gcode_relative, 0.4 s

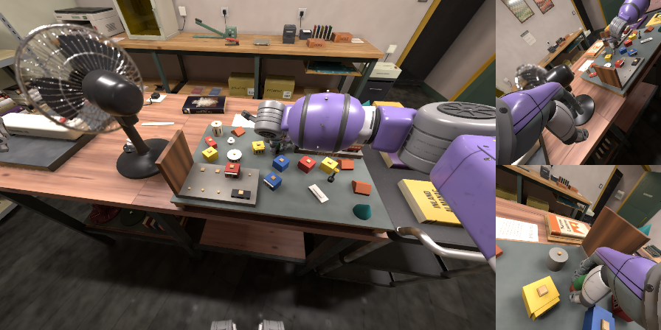R 573 -107 60, 11 6 -99, 68 -73 3, 15, tips 15 29 125, 24 59 126, 6 59 125, -10 40 66. L 331 431 283, 0 0 -100, -87 49 0, 29, tips 15 -24 124, 24 -68 125, 6 -70 125, -10 -40 66. Base. Head 0 49. Camera 141 0 465, 66 0 -75, 0 -100 0

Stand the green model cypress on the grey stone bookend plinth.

T1 G91 G1 X-6.1 Y10.2 Z20.8 A0.0 B0.0 C1.5 S0.0
T1 M100 (thumb) 0.1 7.6 -2.3
T1 M100 (index) 0.0 -2.5 -0.7
T1 M100 (middle) 0.0 -3.1 -1.7
T1 M100 (ring) 0.0 0.1 -3.7
T2 G91 G1 X0.0 Y0.0 Z0.0 A0.0 B0.0 C0.0 S29.4
